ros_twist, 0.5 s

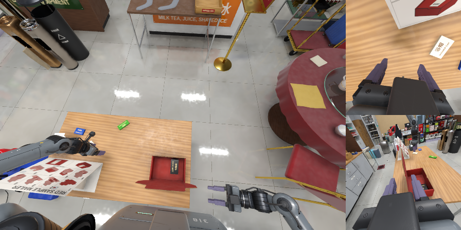R 86 -187 1108, -3 96 -26, 100 3 0, 42. L 238 528 919, 2 -4 -100, 43 90 -3, 84. Base. Head 6 69. Camera 216 6 1769, 36 4 -93, 10 -100 0

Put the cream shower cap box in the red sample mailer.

right_twist: {linear: {x: 0.000, y: 0.000, z: 0.000}, angular: {x: 0.00, y: 0.00, z: 0.00}}
right_gripper: {position: 0.042}
left_twist: {linear: {x: 0.028, y: 0.234, z: -0.017}, angular: {x: 0.06, y: 0.03, z: -0.25}}
left_gripper: {position: 0.084}
cmd_vel: {linear: {x: 0.000, y: 0.000}, angular: {z: 0.000}}
head: {pan: 0.00, tilt: 0.00}
